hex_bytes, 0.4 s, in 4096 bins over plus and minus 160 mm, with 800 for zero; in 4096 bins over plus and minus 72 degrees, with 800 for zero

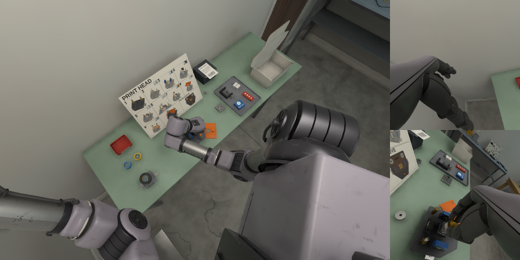R 2 816 340, 0 100 0, 85 0 53, 15, tips 14 30 124, 21 59 126, 5 60 125, -12 42 56, -28 40 51. L -465 415 -6, 0 100 0, 92 0 -40, 96, tips 15 12 123, 26 -105 124, 5 -106 125, -16 -106 122, -40 -102 103. Base. Head -66 68. Camera 1764, 0 93 38, 100 0 0

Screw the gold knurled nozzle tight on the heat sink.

7FB7F180D8007F730CB4180C7D27FE80E8717F48008578007FE8058547FE7EE84B800800800800800800000800800800800800800800800800800800800800800800800800800800800
